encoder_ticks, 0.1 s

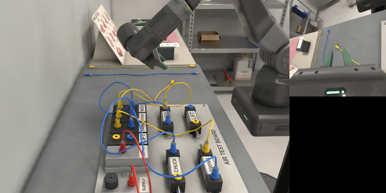R joints -6 48 85 -28 91 14, 472 -119 139, -57 -53 -63, -22 84 -50, 27. Torso joints 454. Base. Camera 571 898 524, -2 -88 -47, -100 2 0
1979,2591,3019,1732,3085,2210,27,454,0,0,2048

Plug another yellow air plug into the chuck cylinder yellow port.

2009,2606,3089,1653,3006,2052,27,454,0,0,2048
